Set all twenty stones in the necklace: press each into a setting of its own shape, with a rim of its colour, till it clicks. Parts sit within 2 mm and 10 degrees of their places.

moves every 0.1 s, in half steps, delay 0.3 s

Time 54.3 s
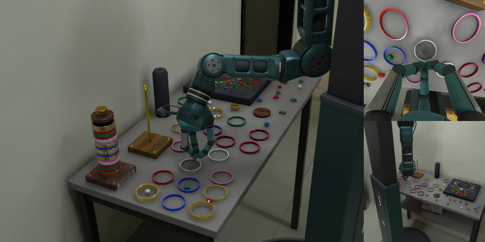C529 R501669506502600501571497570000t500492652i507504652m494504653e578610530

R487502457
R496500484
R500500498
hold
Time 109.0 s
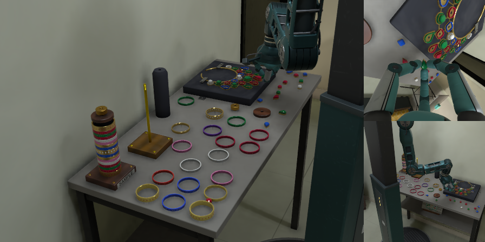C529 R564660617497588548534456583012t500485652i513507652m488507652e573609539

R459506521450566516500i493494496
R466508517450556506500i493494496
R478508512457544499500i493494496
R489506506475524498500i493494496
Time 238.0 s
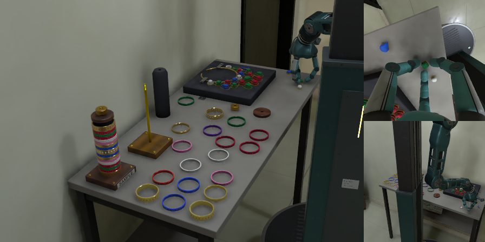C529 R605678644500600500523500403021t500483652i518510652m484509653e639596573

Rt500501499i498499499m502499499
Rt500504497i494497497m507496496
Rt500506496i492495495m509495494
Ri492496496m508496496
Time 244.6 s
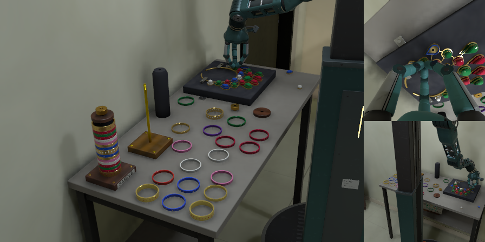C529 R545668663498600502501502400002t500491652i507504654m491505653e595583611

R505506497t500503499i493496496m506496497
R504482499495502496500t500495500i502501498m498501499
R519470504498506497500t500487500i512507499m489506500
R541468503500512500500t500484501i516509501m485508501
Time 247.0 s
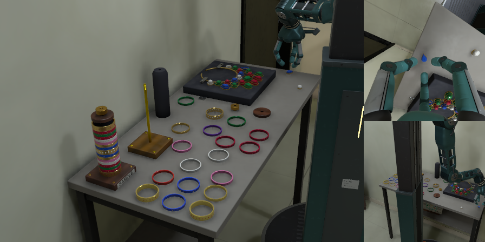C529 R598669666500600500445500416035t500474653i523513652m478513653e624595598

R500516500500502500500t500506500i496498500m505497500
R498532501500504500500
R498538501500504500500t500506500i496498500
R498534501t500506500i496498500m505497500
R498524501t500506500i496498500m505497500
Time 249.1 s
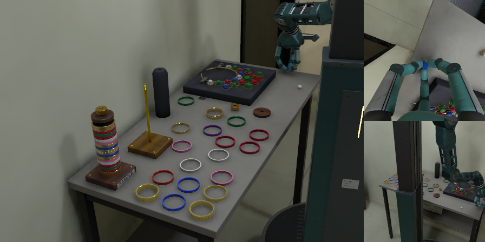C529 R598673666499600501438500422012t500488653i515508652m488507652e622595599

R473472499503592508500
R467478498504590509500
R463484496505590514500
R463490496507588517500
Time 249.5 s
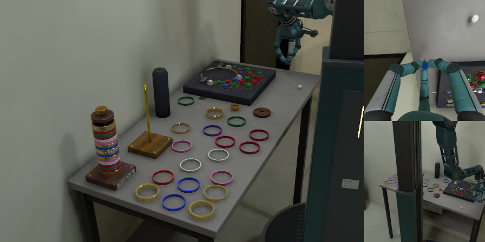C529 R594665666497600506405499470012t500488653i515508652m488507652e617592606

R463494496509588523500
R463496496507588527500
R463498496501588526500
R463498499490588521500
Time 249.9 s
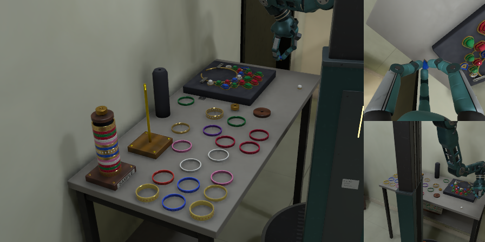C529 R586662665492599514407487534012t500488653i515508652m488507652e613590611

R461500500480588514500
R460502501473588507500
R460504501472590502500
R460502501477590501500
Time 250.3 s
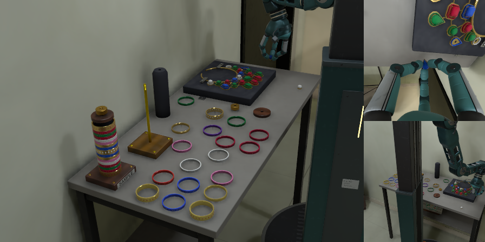C529 R578661664487597520449477583012t500488653i515508652m488507652e612588615

R460500498481592501500
R462500497486592500500
R463500496488592501500
R461502496491590501500
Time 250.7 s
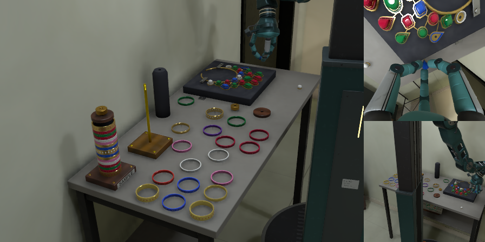C529 R571662664494599509503491600012t500488653i515508652m488507652e608583623

R461502496496584501500
R462500497497574499500
R469502497497560499500
R480504499497544499500
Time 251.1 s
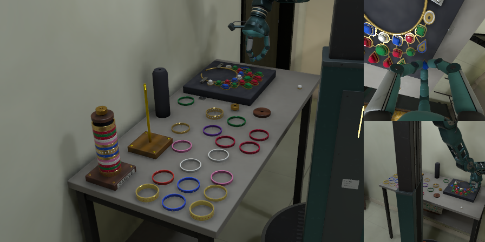C529 R561662663498600502571500571012t500488653i515508652m488507652e609584621

R492504498497524499500
R497502499500510500500
R500500500
Ri492495496m508496496
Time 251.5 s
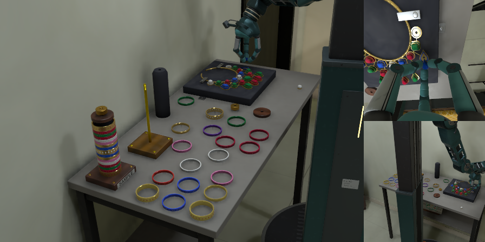C529 R555663663500600500593500538012t500488653i515508652m488507652e609586618

hold
hold
R502514499500498500500
R501528497
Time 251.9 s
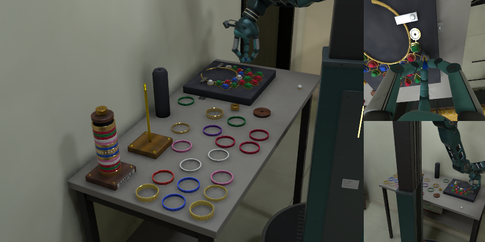C529 R555663663500600500593500536012t500488653i515508652m488507652e609586618

R501530497500498500500
R500522500
R500516500
R500510500
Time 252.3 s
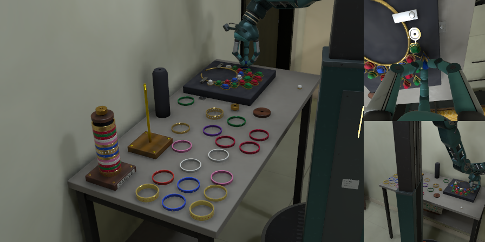C529 R555667663500600500593500537012t500488653i515508652m488507652e608585619

R500506500
hold
hold
Rt500505497i494496497m506497497
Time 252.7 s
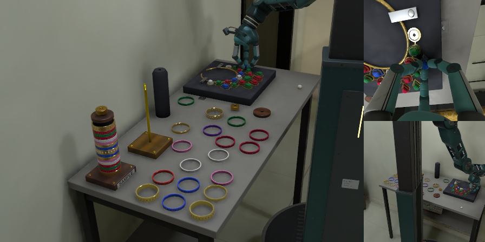C529 R555670663500600500593500537012t500488653i515508652m488507652e607584620

R500502500500498500500t500502499i498499499m502499499
Rt500499500i501500500m499500500
Rt500499500i501501500m499501500
Rt500498500i501501500m498501500
R500500500t500497500i502501500m498501500
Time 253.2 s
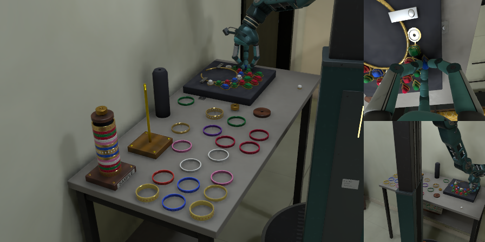C529 R555670663500600500593500538014t500487653i516509652m487507652e607584621

R500494500t500493500i505503500m496502500
R502490499i504502500m496502500
R502492499i501501500
R500496500i498499500
hold
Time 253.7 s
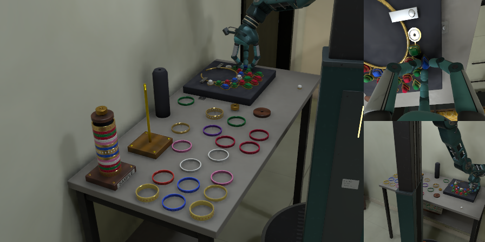C529 R555669663500600500593500538024t500480653i520511652m484509652e607585620

hold
hold
R499490503t500505500i496498500m504498500
R499482506
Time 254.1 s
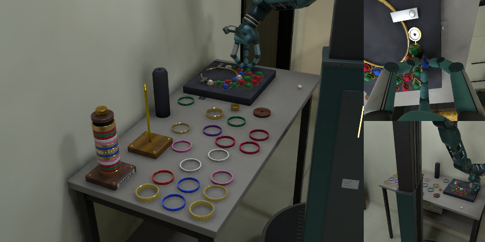C529 R555668663500600500593500538025t500479653i518510652m482510652e607585620

R497486507t500505500i496498500m504498500
R496496505t500505500i496498500m504497500
R498500504t500505500i496498500m504498500
Rt500505500i496497500m504497500
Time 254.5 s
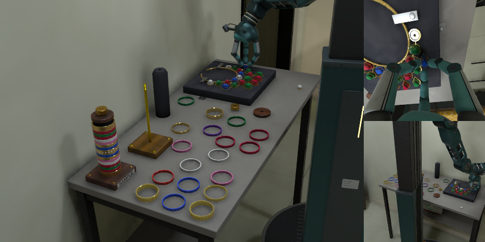C529 R555666664500600500593500538017t500484653i515508652m486508652e607585620

Rt500505500i496497500m505497500
R500504500t500505500i495497500m505497500
R502512499t500505500i495497500m505497500
R502518496t500504500i495497500m505497500
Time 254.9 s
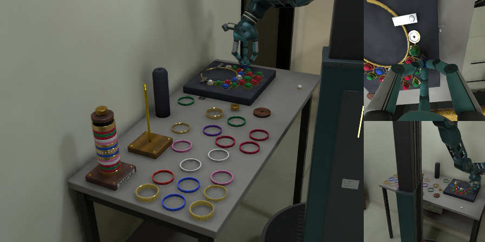C529 R555666664500600500593500538005t500490653i510506653m490506653e607584621

R502524496t500503498i496498498m504498498
R502528499t500506496i493496494m509495494
R503534498
R505534497
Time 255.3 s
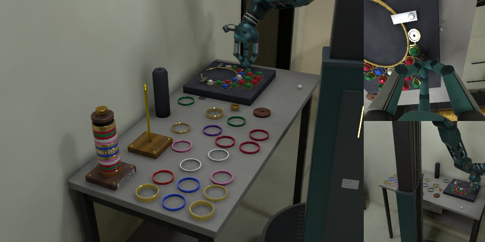C529 R555667663499600500593501538001t500493654i508504654m491505654e607584621

hold
hold
R501504502t500504498i494497497m508495496
R501480502t500501499i498499499m503498499
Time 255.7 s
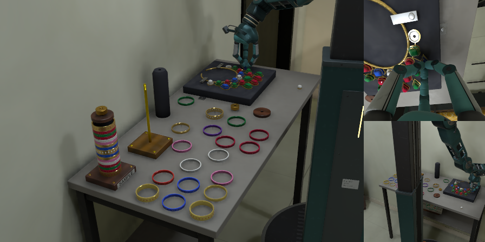C529 R555668663499600501593501538002t500493652i508505652m489506653e606583622

R514468493499504498500t500499500i501500500m499500500
R537468477500508500500t500495500i503502500m496502500
R568482451500514500500t500490501i508505501m492505500
R588492437500520500500t500485501i512507501m489506500
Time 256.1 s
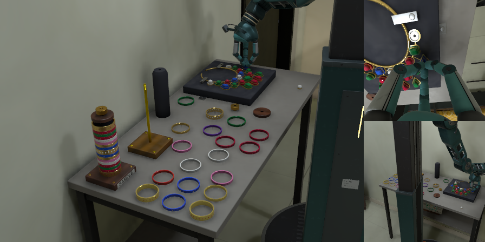C529 R556665664500600500593500537002t500493652i508505652m491505653e609586618

R594500432500524500500t500487501m490506500
R593502434500524500500t500492500
R591502435500524500500i503502500m497502500
R591502435499526498500
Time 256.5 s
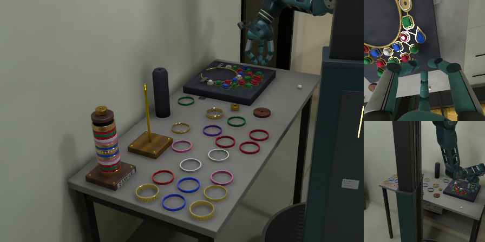C529 R570662653499600500596501526023t500480653i517510653m482510653e619593606

R593508434499528498500
R589516439500528500500
R564532456502522499500
R533542475501514497500
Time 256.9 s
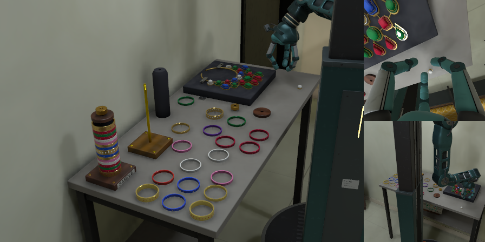C529 R592663638499600500600501505034t500475652i522512653m478513653e635596578

R512532492499508498500
hold
hold
hold
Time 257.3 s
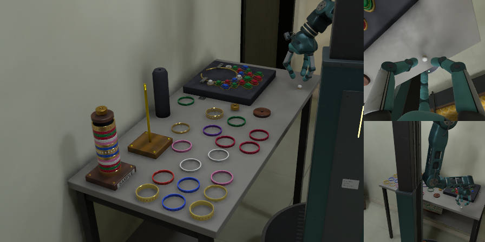C529 R601670631499600500600501493034t500475652i522513653m478513653e637595569

hold
hold
R500500500
hold
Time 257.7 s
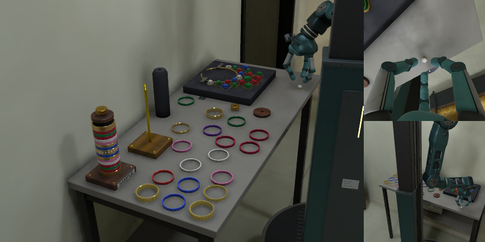C529 R601670631499600500600501493034t500475652i522513653m478513653e637595569

hold
R499516498t500505500i495497500m505497500
R499532498501500497500
R500536500t500505500i495497500m505497500
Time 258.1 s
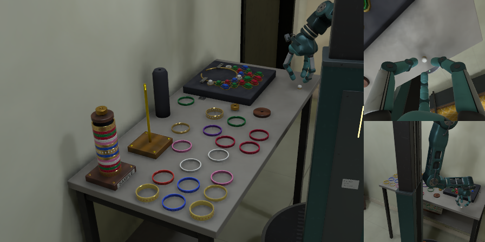C529 R601670631499600500600501493034t500475652i522513653m478513653e637595569

R500532500500500500500t500505500i494497499m505497499
R500524500t500505500i495497499m505497499
R500514500t500505500i495497500m505497500
R500506500t500505500i496498500m504498500
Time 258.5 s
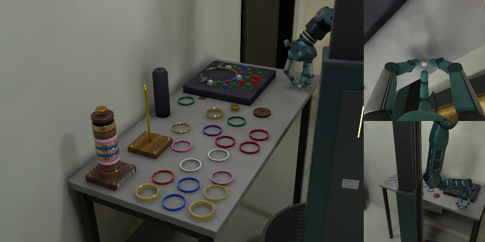C529 R601676631500600500600500493021t500481653i516509653m484509653e637595571

Rt500501500i499500500m501500500
Rt500503498i495497497m505497497
Rt500506496i491495495m509495495
hold
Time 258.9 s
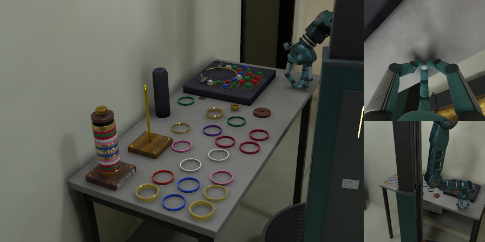C529 R601678631500600500600500493013t500485653i513507653m487508653e637596572

Ri492496496m508496496
hold
hold
R500470500
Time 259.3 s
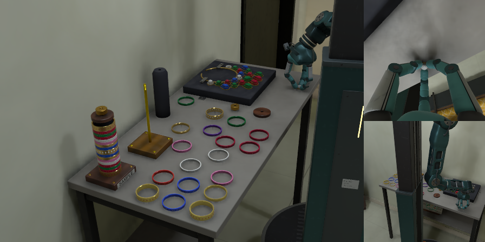C529 R601678631500600500600500493011t500486652i512507652m488507652e637596572

R495438503500502500500
R473424517500506500500
R448432531500508500500
R425456547500510500500
R412484556500514500500
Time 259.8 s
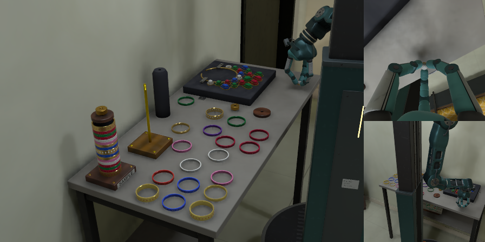C529 R600670632500600500600500492011t500486652i512507652m488507652e638595570

R404498559498516501500
R406500558498518501500
R406500558500520500500
R408500556501520502500
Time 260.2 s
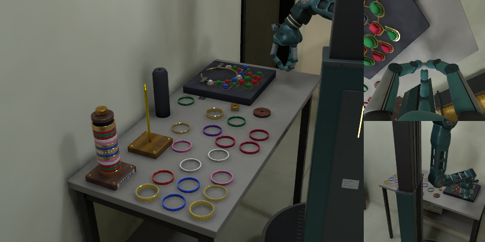C529 R586662640500600500599500485011t500486652i512507652m488507652e635596580

R408498556501522502500
R409498558501522502500
R409498558501520502500
R409500555500518500500
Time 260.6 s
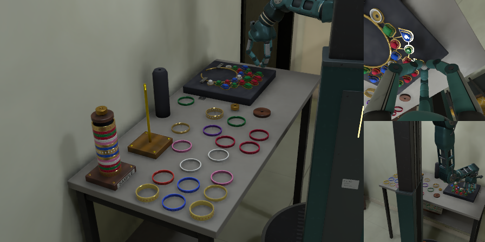C529 R564663654500600500595500469011t500486652i512507652m488507652e619594600

R426502544500516500500
R447502532501512502500
R474504515
R493500505503502501500
